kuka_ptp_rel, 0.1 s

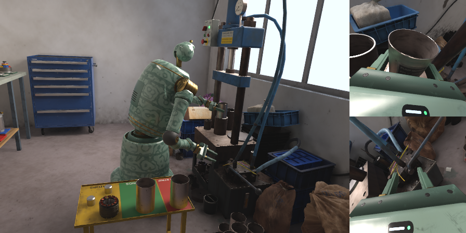R joints -3 22 -34 106 -57 -72 -29, 422 -265 431, 82 -42 -38, -56 -71 -43, 50. L joints 71 45 -66 108 10 -29 -116, 700 97 663, 78 -57 -27, -59 -81 0, 83. Torso joints 37. Base. Camera -426 -1518 1141, 38 88 -28, 92 -38 5

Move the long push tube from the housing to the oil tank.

R: PTP_REL {A1 1.55, A2 -0.23, A3 -2.45, A4 0.65, A5 -0.93, A6 0.40, A7 -3.86}
R: GRIP(87.4)
L: PTP_REL {A1 1.57, A2 0.72, A3 -0.45, A4 1.42, A5 1.96, A6 -1.39, A7 0.19}
L: GRIP(72.8)
